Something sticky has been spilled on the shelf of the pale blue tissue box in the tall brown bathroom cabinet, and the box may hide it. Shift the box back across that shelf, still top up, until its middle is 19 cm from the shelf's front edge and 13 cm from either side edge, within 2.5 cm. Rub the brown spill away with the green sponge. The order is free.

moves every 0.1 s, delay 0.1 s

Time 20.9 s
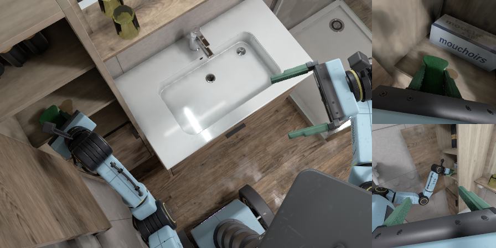C576 R547658302407529479478501598110e620712331 L410719312437557553565500576040e478741243

L523503523499513500500
L525503524
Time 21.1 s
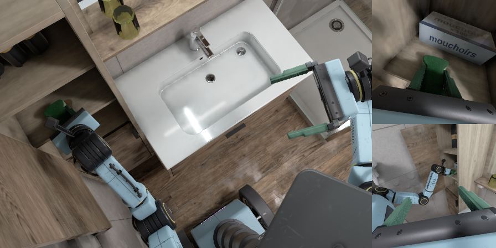C576 R547658302407529479478501598110e620712331 L415719316442557558571501570040e479741244

L522502523500503499500
L508502522500501499500
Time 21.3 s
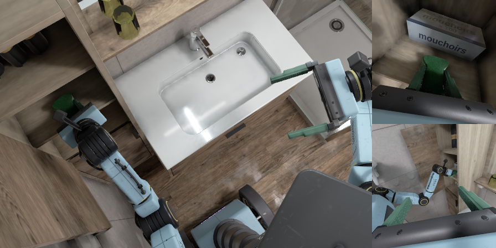C576 R547658302407529479478501598110e620712331 L419719321443557559573501569040e481740245

L492503518500498499500
L480503505500494499500
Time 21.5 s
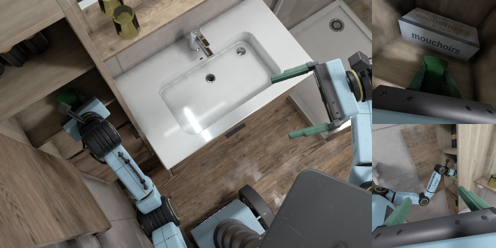C576 R547658302407529479478501598110e620712331 L418719325442557559571500570040e480738247

L472503491500490499500
L469503482500488500500
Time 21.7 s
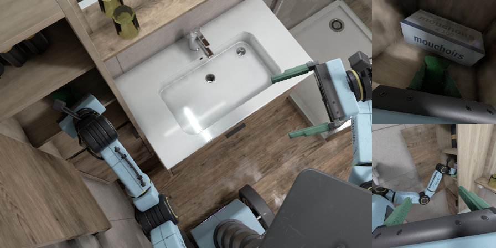C576 R547658302407529479478501598110e620712331 L412719323439557555566500575040e479736247

L471500479500488500500
L484488480500493501500
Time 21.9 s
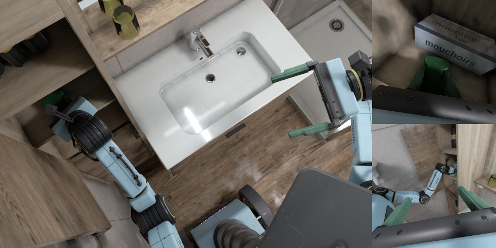C576 R547658302407529479478501598110e620712331 L407719319434557549559499580040e477736247

L500476482501498502500
L517469482502501503500
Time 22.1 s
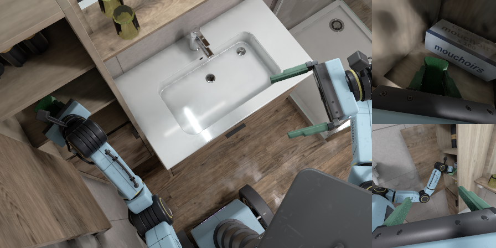C576 R546658302407529478478501598110e620712331 L406714315432555548558500582040e476736246

L530469480501503502500
L534472479500503501500
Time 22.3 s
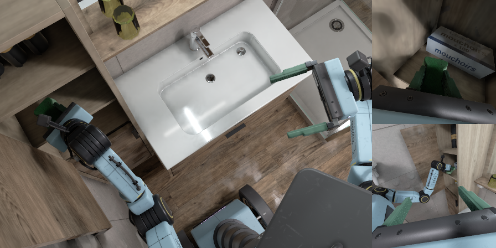C576 R547658302407529478478501597110e620712331 L412707310432554550560500580040e478736247

L532475480500502501500
L525481485500502500500
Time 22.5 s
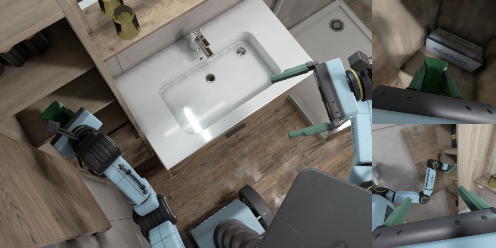C576 R547658302407529478478501597110e620712331 L420701306433553552561500579040e480736248

L518487490
L510493495500501500500
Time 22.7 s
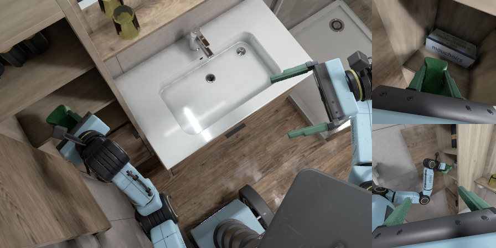C576 R547658302407529478478501597110e620712331 L424698304434553552562500579040e481736249

L503497499
hold
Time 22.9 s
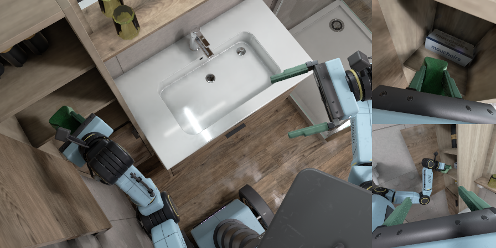C576 R547658302407529478478501597110e620712331 L425698303434553553562500578040e481736249

hold
L502510498
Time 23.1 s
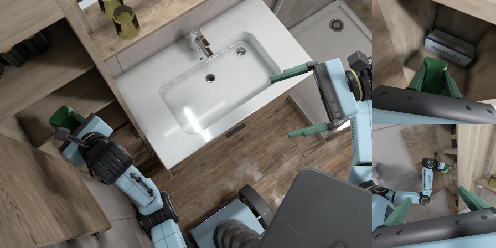C576 R547658302407529478478501598110e620712331 L424698303434553553562500578040e481736249

L505521495499500499500
L508532492
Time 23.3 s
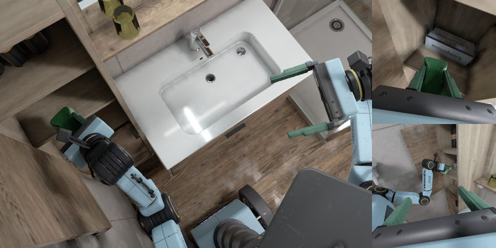C576 R547658302407529478478501598110e620712331 L425702302434554553562500578040e482739247

L509541490499500499500
L509547491499501499500e514533474
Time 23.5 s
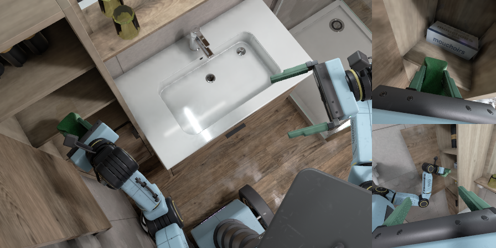C576 R547658302407529478478501597110e620712331 L428711300434555552562500578040e486746242

L509548494499502498500
L508549498499504499500
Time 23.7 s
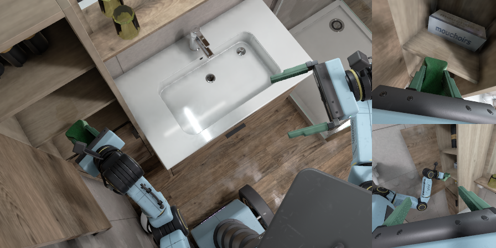C576 R547658302407529478478501598110e620712331 L430722299436556553564500577040e489753236

L507549502499506499500
L506549504499507499500
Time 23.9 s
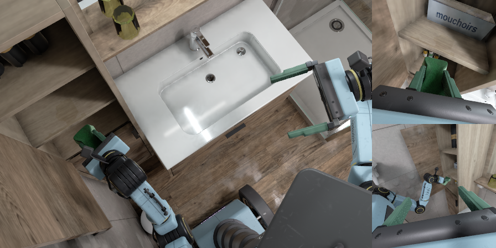C576 R547658302407529478478501597110e620712331 L431732299439557555567500574040e493759230

L505549504500507500500
L505550504500507500500
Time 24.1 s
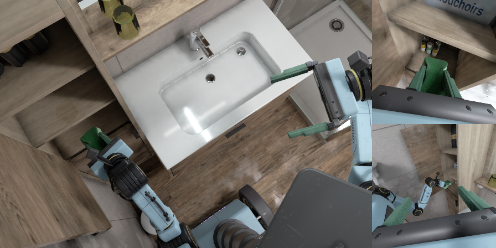C576 R547658302407529478478501597110e620712331 L432743300442557558571500571040e495763224

L505549506499507500500
L501546512499507500500
